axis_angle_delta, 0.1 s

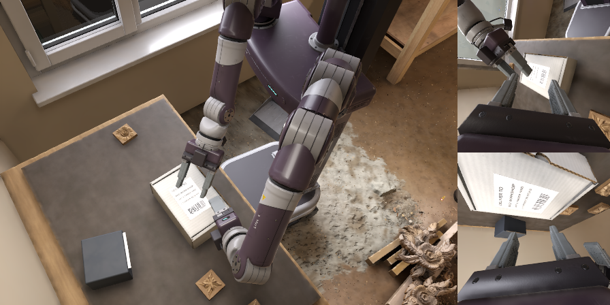R 470 217 173, 55 43 -71, -65 76 -5, 60. L 442 332 219, -9 -79 -60, -12 61 -78, 60. Base. Camera 627 662 1115, -27 -45 -85, -90 44 4

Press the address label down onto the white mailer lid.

right position: 0.2 -4.0 2.2; rotation: -0.79 -0.02 -0.61 0.1
left position: -1.5 1.0 3.9; rotation: -0.63 0.51 -0.59 0.2
base: 0.0 0.0 0.0
